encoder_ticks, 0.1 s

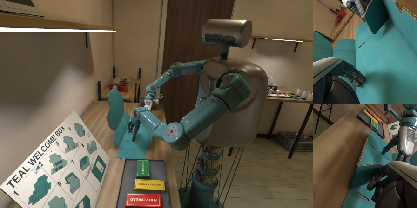R joints 76 52 -104 96 107 -35 -54, 426 -189 26, 0 0 -100, 17 99 0, 29, tips 16 16 107, 16 77 107, 6 44 74. L joints 48 20 -64 85 46 -52 -16, 500 14 16, 19 6 -98, -39 92 -1, 84, tips 14 4 124, 19 -95 125, 4 -95 125. Torso joints 375. Base. Camera 325 945 611, 4 -93 -38, -99 -7 7
2910,2639,870,3136,3267,1645,1438,29,16,16,107,16,77,107,6,44,74,2598,2274,1317,3015,2566,1457,1868,84,14,4,124,19,-95,125,4,-95,125,375,0,0,2048

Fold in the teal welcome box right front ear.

2913,2627,842,3178,3202,1684,1518,29,16,16,107,16,77,107,6,44,75,2587,2277,1312,2994,2578,1479,1844,81,15,1,124,21,-95,126,4,-95,125,374,0,0,2048
